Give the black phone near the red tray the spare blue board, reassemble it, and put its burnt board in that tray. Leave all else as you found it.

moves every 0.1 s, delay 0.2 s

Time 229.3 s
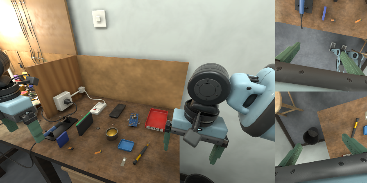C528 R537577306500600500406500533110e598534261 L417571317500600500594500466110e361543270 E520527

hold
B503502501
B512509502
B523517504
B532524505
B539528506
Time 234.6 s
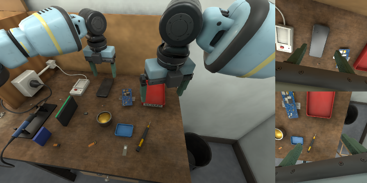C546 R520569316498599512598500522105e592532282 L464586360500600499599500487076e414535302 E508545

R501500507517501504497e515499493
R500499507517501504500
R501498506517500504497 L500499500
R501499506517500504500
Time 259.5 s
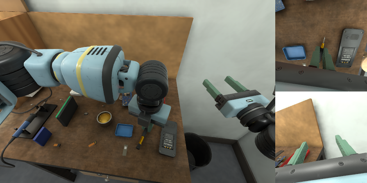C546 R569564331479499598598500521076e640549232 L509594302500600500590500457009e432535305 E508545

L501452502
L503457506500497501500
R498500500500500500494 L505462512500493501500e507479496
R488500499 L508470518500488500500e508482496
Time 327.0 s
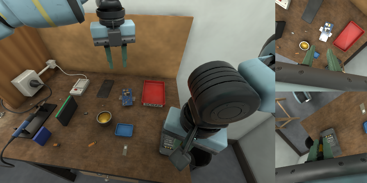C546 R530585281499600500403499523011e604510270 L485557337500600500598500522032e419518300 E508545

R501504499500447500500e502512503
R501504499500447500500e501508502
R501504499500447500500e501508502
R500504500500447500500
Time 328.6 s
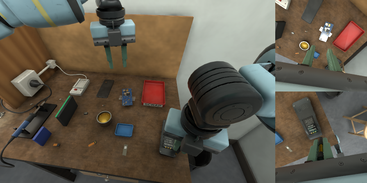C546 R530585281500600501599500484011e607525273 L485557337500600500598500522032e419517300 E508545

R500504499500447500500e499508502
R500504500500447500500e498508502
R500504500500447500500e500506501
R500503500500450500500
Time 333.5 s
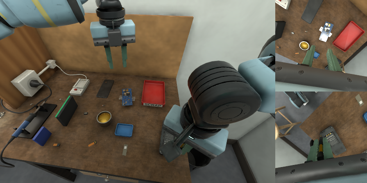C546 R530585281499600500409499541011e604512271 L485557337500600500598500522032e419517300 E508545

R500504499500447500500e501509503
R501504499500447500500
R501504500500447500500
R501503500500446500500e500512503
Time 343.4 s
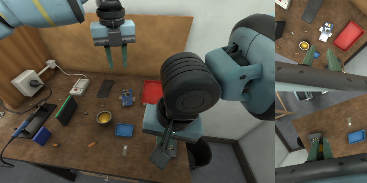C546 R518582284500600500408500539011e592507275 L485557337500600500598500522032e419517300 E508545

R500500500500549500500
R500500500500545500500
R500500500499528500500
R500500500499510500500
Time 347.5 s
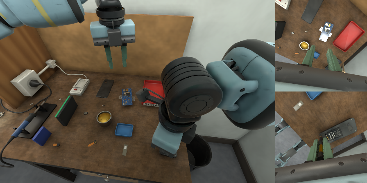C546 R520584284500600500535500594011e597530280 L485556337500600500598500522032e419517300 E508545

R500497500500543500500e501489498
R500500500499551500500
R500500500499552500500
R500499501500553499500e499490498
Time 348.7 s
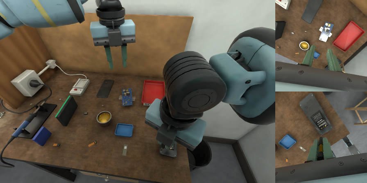C546 R520582284500600500570500428011e596520278 L485556337500600500598500522032e419517300 E508545

R500500500500553500500
R500500500499553500500
R500500500499553500500e498489497
R500500500500553500500
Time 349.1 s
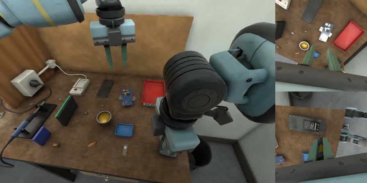C546 R520582284500600500496500400011e596516277 L485556337500600500598500522032e419517300 E508545

R500500500500553499500
R500500500500553500500e496489497
R500500500500553500500
R500499499500553500500e497488496
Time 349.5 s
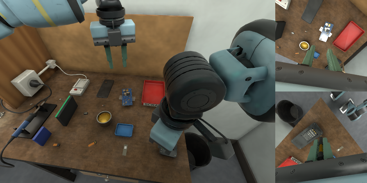C546 R520582284500600500425500434011e594511276 L485556337500600500598500522032e419517300 E508545

R500500500499553500500e496486495
R500500500500553500500
R500500500500553500500
R500500500500553500500e495486495
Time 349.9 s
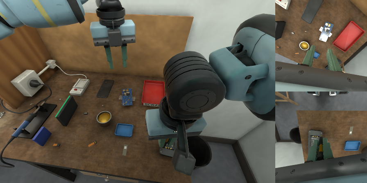C546 R520582284500600500400500509011e593505274 L485556337500600500598500522032e419517300 E508545

R500499501500553500500
R500499500500553500500e492485494
R500500500500549500500
R500500500500530500500
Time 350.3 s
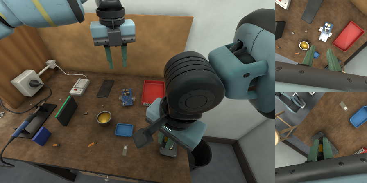C546 R520582284500600500438500579011e590499271 L485557337500600500598500522032e419517300 E508545

R500500500500511500500
hold
hold
R499501499
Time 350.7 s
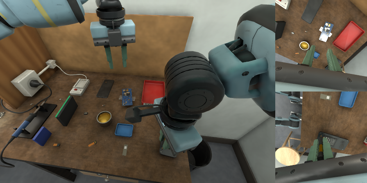C546 R520582284500600500472500596011e589497271 L485557337500600500598500522032e419517300 E508545

R498503498e500506504
R498507499e502510506
R500510500500496500500e502513507
R501507500500478500500e505514506
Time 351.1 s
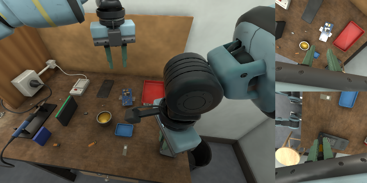C546 R520583283500600500471500596011e589499272 L485557337500600500598500522032e419518300 E508545

R501504500500458500500e507514505
R501504500500449500500e506514505
R501504500499447500500e506514505
R501504500500447500500e505515505
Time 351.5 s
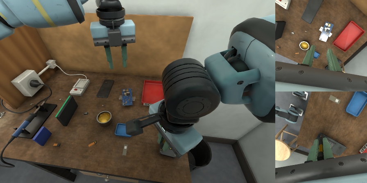C546 R520585284500600501434499575011e592505274 L485556337500600500598500522032e419517300 E508545

R501504499500447500500e504515505
R501504499500447500500e503513504
R501504500500447500500e502513504
R501504500500447500500e503514504
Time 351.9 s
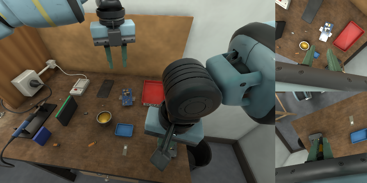C546 R520585283500600501400500505011e594510276 L485556337500600500598500522032e419518300 E508545

R501504500500447500500e503511503
R501504500500447500500
R501504499500446500500
R500504499500447500500e502511503
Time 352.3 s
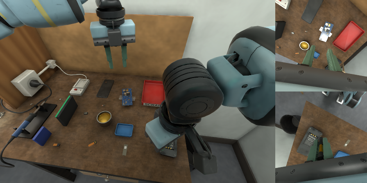C546 R520585283499600501427500432011e595515277 L485556337500600500598500522032e419517300 E508545

R500504500500447500500e499510503
R500504500499447499500e501509503
R501503500499447500500e502510502
R501504499500447500500
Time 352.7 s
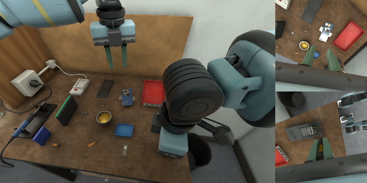C546 R520585283500600501498501400011e596519278 L485557337500600500598500522032e419518300 E508545

R501504499500447500500
R501504500499446500500e500509502
R501504500499447500500e501506501
R501504499500447500500
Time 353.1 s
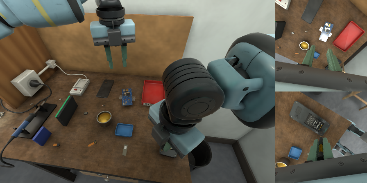C546 R520585284500600501571501429011e596522279 L485556337500600500598500522032e419517300 E508545

R501504499500447500500
R500504500499447500500e500509502
R500504500499447499500e500506502
R500504499500446500500e498509502
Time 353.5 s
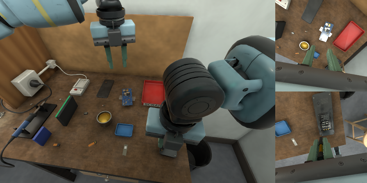C546 R520585284499600501600501501011e597526279 L485557337500600500598500522032e419517300 E508545

R500504499500446500500e500510502
R501504500500447500500e500507501
R501502500500451500500e499507501
R501497500500469500500
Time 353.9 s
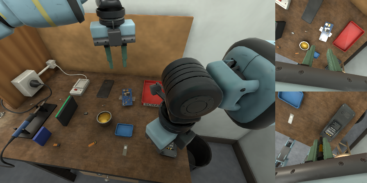C546 R520584284500600500568500573011e597528280 L485556337500600500598500522032e419517300 E508545

R501492500500493500500
R500492500500520500500
R499497500499542500500e498491499
R500500500499551500500
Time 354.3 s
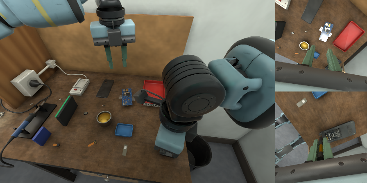C546 R520582283500600500543500590011e597528279 L485556337500600500598500522032e419517300 E508545

R500500500500552500500
R500500500500553499500e500489498
R500500500500553499500
R500499500500553500500
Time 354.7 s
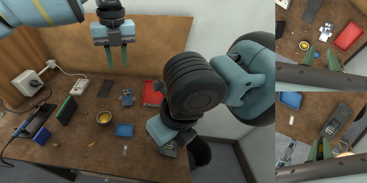C546 R520582283500600500594500535011e596524279 L485556337500600500598500522032e419518300 E508545

R500499500500553500500e500491498
R500500500499553500500
R500501500499553500500e499491498
R500501500500553500500
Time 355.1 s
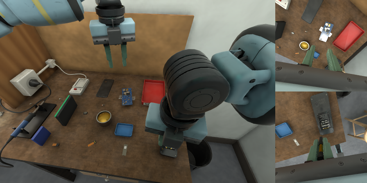C546 R520582284500600500590500456011e596520278 L485556337500600500598500522032e419517300 E508545

R500499500500552499500e498490498
R500500500499553500500
R500500500499553500500e498489497
R501500500500553500500
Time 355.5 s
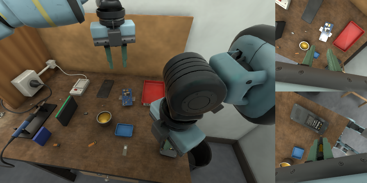C546 R520582283500600500531500405011e596517277 L485557337500600500598500522032e419517300 E508545

R500500500500553499500e498488497
R500500500499553500500
R500499501500553500500e497487496
R500500500500553500500
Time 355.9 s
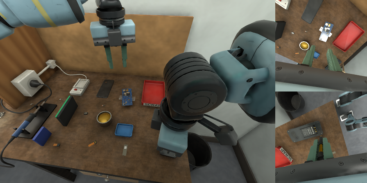C546 R520582284500600500452500412011e595512276 L485557337500600500598500522032e419517300 E508545

R500500500500552500500e495487496
R500500500499552500500
R500500500499553500500e495486495
R500500500500553500500
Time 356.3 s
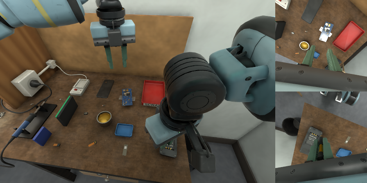C546 R520583284500600500403500474011e593506274 L485557337500600500598500522032e419518300 E508545

R500499500500553500500
R500500500500553500500e493485494
R500500500500553499500
R500499500500553500500
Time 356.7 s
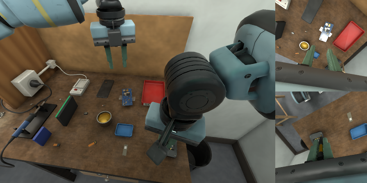C546 R520582284500600500415500552011e591500272 L485557337500600500598500522032e419517300 E508545

R500500500500549500500e492485493
R501500500500530500500
R500499500500511500500
R500500500
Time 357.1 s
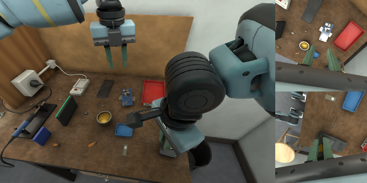C546 R520582284500600500472500596011e587494269 L485557337500600500598500522032e419517300 E508545

hold
hold
R499501500
R498502500e502507504
R499506499e503512507
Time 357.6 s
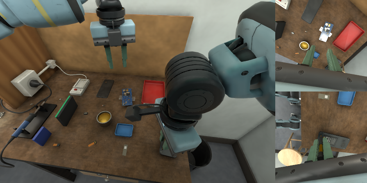C546 R520582284500600500476500597011e587494269 L485556337500600500598500522032e419517300 E508545

R500510499500496500500e505516509
R501507500500478500500e510525511
R501504500500458500500
R501504500500449500500
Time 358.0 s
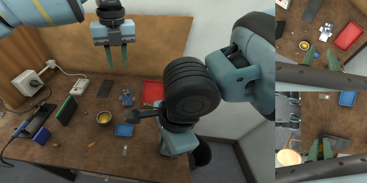C546 R520585283500600501469500595011e590501273 L485556337500600500598500522032e419518300 E508545

R501504500500447500500
R500504500499447500500e504513505
R500504500499447500500e502511504
R500504500500447500500e503512504
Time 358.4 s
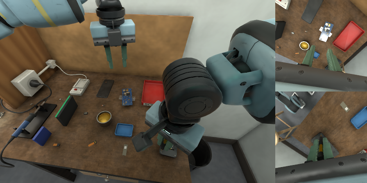C546 R520585284500600501412499548011e593508275 L485556337500600500598500522032e419517300 E508545

R501504499500447500500e503513504
R501504499500447500500e502513504
R500504499500446500500e502513504
R500504499500447500500e502510503
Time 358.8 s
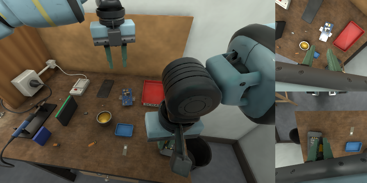C546 R520585283500600500404500471011e594513277 L485556337500600500598500522032e419517300 E508545

R501504499500447500500e502512503
R501504499500447500500e501512503
R501504500499447500500e501512503
R501504500499447500500e501509502
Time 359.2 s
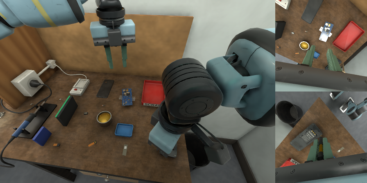C546 R520585283500600501455501411011e596517278 L485556337500600500598500522032e419517300 E508545

R501504499500446500500
R501504499500446500500
R501504499500447500500e502510502
R501504500500447500500e500509502
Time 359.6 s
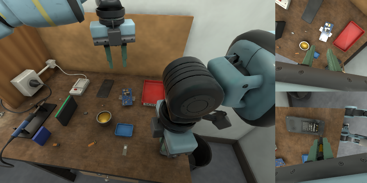C546 R520584283500600501533501406011e596521278 L485556337500600500598500522032e419517300 E508545

R501504500500447500500e499509502
R501504500500447500500e500507501
R501504500500447500500
R500503500500447499500
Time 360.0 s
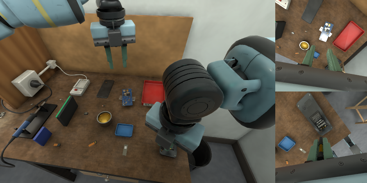C546 R520585284499600501591501458011e597524279 L485557337500600500598500522032e419518300 E508545

R500504500500447499500e500507502
R500504500500446500500e501506501
R501504500500447500500
R501504500500447500500
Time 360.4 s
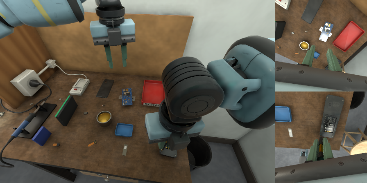C546 R520585284500600501593500536011e597527279 L485556337500600500598500522032e419517300 E508545

R500503500500450500500
R500497500500469500500e500499500
R500492500499492499500
R500492500499520500500
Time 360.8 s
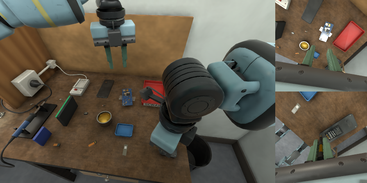C546 R520585284499600500545500589011e597529280 L485557337500600500598500522032e419518300 E508545

R500497500500542500500
R501500500500551499500e500491499
R500500500500552499500
R500499500500552500500
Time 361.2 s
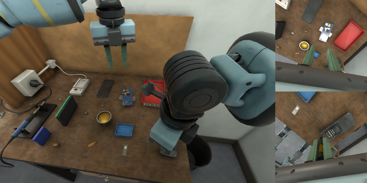C546 R520582284500600500576500565011e597526279 L485556337500600500598500522032e419517300 E508545

R500500499500553500500e501492498
R500500500500553500500
R500500500500552500500e498490498
R500500500499553500500
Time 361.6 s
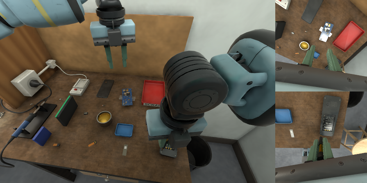C546 R520582283500600500600500491011e597523278 L485556337500600500598500522032e419517300 E508545

R500500500499553500500e497490498
R500500500499553500500
R500500500500553499500
R500500500500553499500e498490498
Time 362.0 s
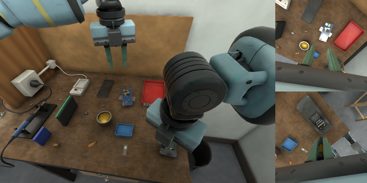C546 R520582284500600500562500422011e596519278 L485557337500600500598500522032e419517300 E508545

R500500500500552500500
R500500500500552500500e498489497
R500500500499553500500
R500499500499553500500e497487496
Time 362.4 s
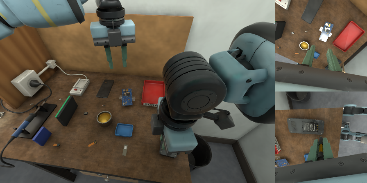C546 R520582284500600500487500401011e595514277 L485557337500600500598500522032e419517300 E508545

R500500500500553500500
R500500500500552500500
R500500500500552500500e496487496
R500500500500553500500
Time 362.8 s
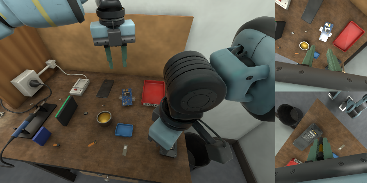C546 R520582283500600500419500441011e594510275 L485556337500600500598500522032e419517300 E508545

R500499500499553500500e495486495
R501500500499553500500
R501500501500553500500
R500500500500552500500e493485494
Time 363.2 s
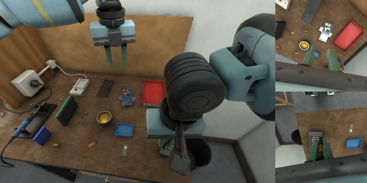C546 R520582284500600500402500517011e592504273 L485557337500600500598500522032e419518300 E508545

R499500500500552500500
R500500500500553500500
R501500500500549500500e492485493
R500499500500530500500
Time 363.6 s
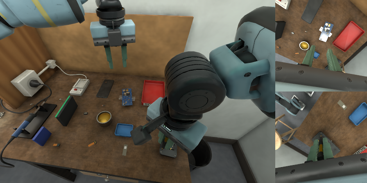C546 R520582284500600500444500583011e590497271 L485557337500600500598500522032e419517300 E508545

R500499500500510500500
R500500500
hold
R500500500500500500500
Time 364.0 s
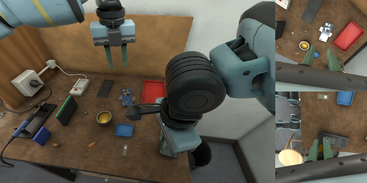C546 R520582284500600500478500598011e588494269 L485556337500600500598500522032e419517300 E508545

R499501499
R498503499e501508505
R499507499e502512507
R500510500500497500500e502512507
